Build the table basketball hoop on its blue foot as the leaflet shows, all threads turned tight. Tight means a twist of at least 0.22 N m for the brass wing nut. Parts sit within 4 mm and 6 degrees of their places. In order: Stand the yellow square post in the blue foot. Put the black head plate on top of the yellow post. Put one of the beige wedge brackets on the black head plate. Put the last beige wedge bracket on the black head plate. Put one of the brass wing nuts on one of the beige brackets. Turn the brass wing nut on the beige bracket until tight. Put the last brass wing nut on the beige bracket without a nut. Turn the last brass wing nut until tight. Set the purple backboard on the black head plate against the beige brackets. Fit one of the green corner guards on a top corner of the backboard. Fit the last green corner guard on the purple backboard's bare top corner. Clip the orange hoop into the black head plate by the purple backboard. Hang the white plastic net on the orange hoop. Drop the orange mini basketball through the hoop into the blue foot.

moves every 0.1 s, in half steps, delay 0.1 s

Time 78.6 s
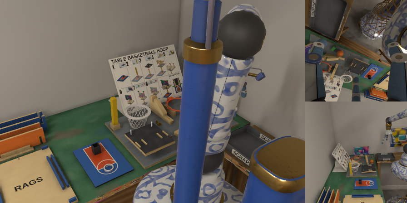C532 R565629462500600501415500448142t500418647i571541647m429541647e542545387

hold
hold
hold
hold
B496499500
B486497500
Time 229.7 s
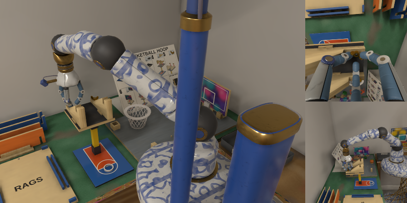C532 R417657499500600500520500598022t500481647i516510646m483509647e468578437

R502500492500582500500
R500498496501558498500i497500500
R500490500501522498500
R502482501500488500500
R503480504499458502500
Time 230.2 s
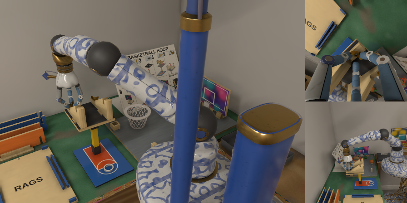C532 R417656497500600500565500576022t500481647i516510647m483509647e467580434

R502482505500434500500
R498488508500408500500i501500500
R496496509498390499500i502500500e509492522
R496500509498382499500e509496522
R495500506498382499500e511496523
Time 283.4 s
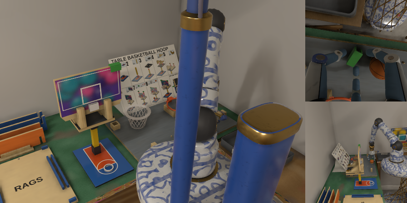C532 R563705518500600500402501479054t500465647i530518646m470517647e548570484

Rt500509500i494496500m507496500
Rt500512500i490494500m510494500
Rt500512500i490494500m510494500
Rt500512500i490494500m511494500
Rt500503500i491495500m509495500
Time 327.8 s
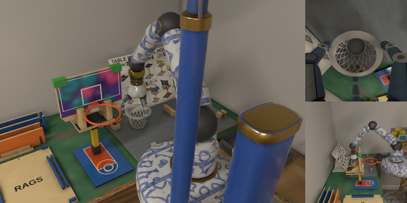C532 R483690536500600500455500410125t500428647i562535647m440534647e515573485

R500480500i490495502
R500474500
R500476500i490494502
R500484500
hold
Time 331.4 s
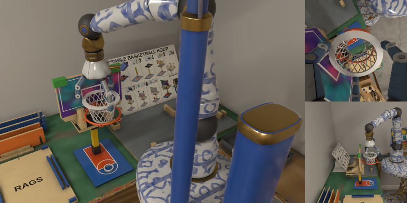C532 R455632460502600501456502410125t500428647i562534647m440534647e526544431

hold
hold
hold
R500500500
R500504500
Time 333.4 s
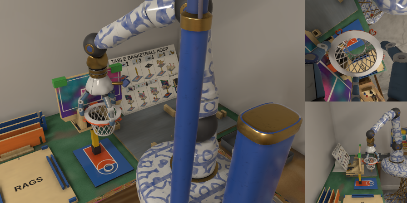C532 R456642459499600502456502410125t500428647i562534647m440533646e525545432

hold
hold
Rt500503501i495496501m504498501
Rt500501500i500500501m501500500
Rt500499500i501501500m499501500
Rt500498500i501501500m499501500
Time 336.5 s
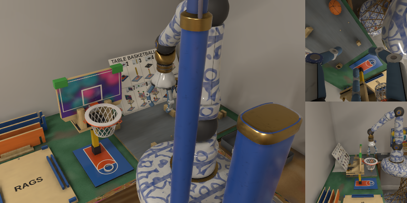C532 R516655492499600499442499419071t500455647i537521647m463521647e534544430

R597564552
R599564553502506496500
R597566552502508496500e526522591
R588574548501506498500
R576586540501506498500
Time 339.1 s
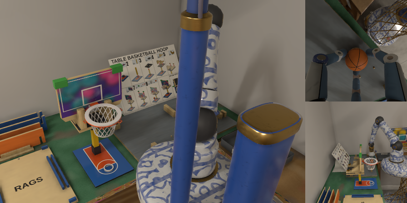C532 R549703511500600500434500425051t500468648i530517647m471517648e545565480

Rt500505497i493496497m509494496
Rt500510496i488492495m514491494
Rt500512496i485492495m515491494
hold
R500498500i486493495
R500488500
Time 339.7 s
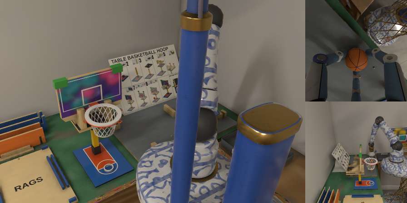C532 R549703511500600500434500425050t500468646i529517646m472516646e545565480

R500476500
R500472500
R500474500
R500484500
hold
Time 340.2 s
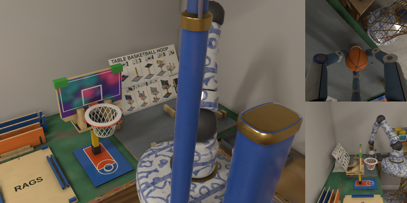C532 R549697511500600500434500425050t500468646i529516646m472516646e544561475

hold
hold
R500474500498506504500
R500446500496514504500
R502418501494520508500e496464445
R501402503490524511500
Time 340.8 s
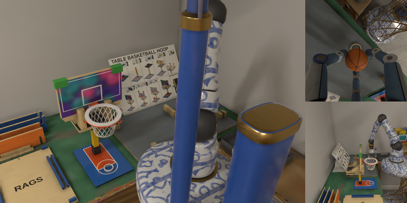C532 R549689511498600498429497430050t500468646i529517646m472516646e544556468

R500392500489526513500
R495390497488530512500
R470406485484536514500
R443432472479540516500
R424476460479538514500
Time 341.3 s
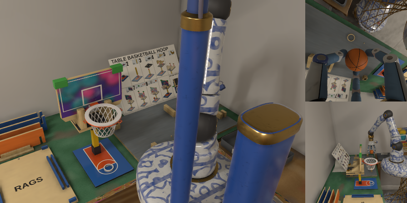C532 R544662508484598490413482454050t500468646i529517646m472516646e542549453

R411516454481532511500
R407538449481528511500
R409544450482526509500
R409546450482526509500
R409546450482526509500
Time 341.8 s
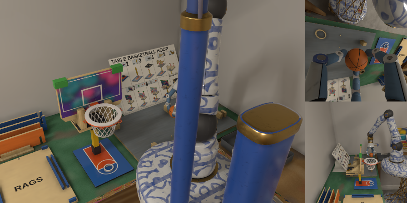C532 R520668495471594480407468484050t500468646i529517646m472516646e538549455

R409546450483526507500
R409546450483526507500
R409546450481524506500
R410546451481524506500
R409546450480524508500
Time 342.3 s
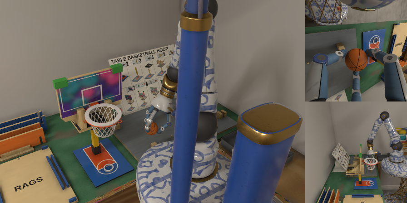C532 R495680482461588472408462511050t500468646i529517646m472516646e533554466

R409546450479524507500
R410546451479524505500
R410546451479524505500
R412544452479522505500e479564570
R418542455480520504500e481570566
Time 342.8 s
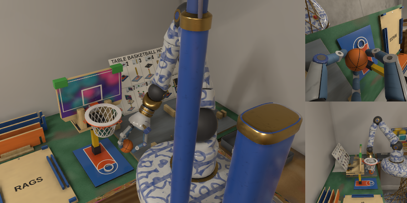C532 R470693468450579466415463538050t500468646i529517646m472516646e527568483

R432534462483516503500
R451524473487512503500
R476512486
R493504496497502501500
R500500500
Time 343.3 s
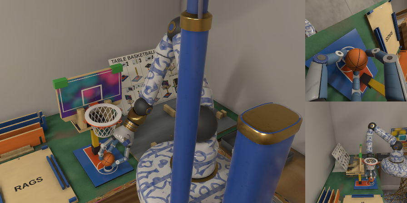C532 R457699461445575462421467551050t500468646i529517646m472516646e525579492

hold
hold
R500504500
R500508500502500501500
R500508500
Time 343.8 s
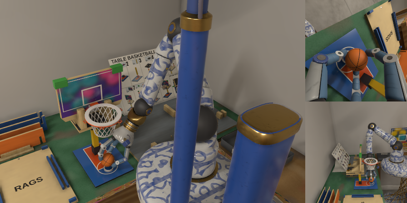C532 R457700461445574463421467551050t500468646i529517646m472516646e526580493

R503508499
R502510501
R502510501
R500510500
R500510500
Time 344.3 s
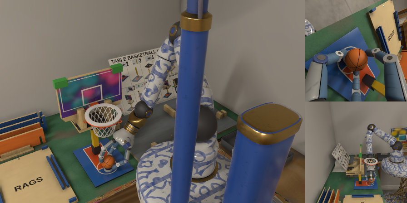C532 R457703461444574463421466551050t500468646i529517646m472516646e527584496

R500510500
R500508500
hold
R500502500
hold
Ri485493495m513492496
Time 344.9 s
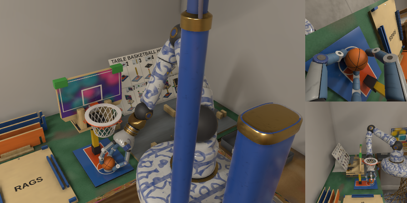C532 R457704461444574463421466551050t500468646i530516646m473517646e528586497

Rt500509497i488494496m510494497
Rt500503499i496498499m503498499
Rt500499500i501500500m499500500
Rt500499500i501501500m499500500
Rt500498500i501501500m498501500
Rt500498500i501501500m498501500
Rt500494500i504503500m495503500
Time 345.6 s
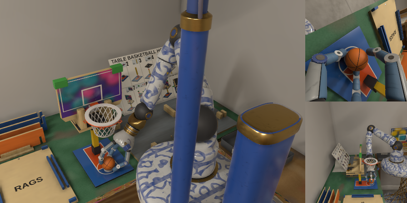C532 R457704461444574463421466551055t500465646i532517646m471518646e528586497

Rt500493500i505504500m494503500
Ri503503500
Rm496501500
R502498501
R512484508
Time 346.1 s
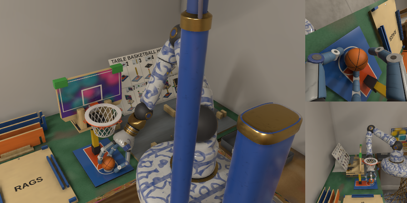C532 R457704461444574463421466551067t500458646i536521646m464521646e528586497

R523470516
R538456523
R551448532
R561450539
R567458544
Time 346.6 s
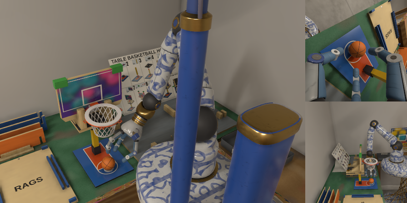C532 R468693468444574463421466551068t500458646i536521646m464521646e530570485

R572464549
R574468550
R573472547
R567474544
R553478537
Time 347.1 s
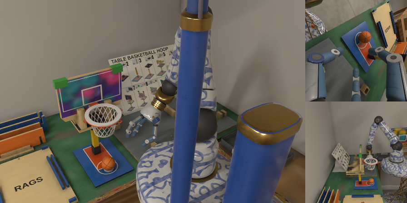C532 R488684481444574463421466551068t500458646i536521646m464521646e537562477

R538484528
R520492514
hold
hold
R500500500
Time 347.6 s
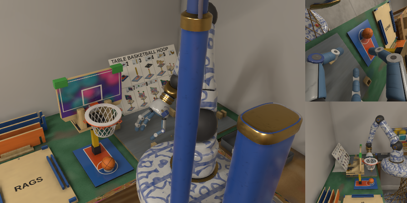C532 R493682485444574463421466551068t500458646i536521646m464521646e539562476

hold
hold
hold
hold
hold
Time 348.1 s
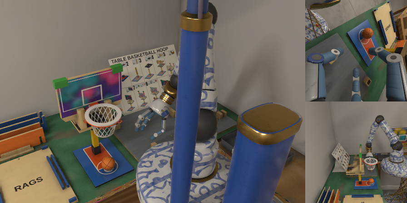C532 R493682485444574463421466551068t500458646i536521646m464521646e539562476

hold
hold
hold
hold
hold
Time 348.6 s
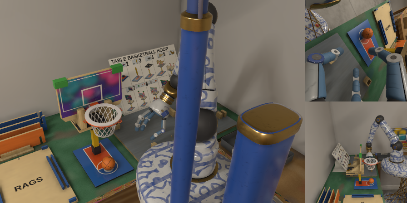C532 R493682485444574463421466551068t500458646i536521646m464521646e539562476

done
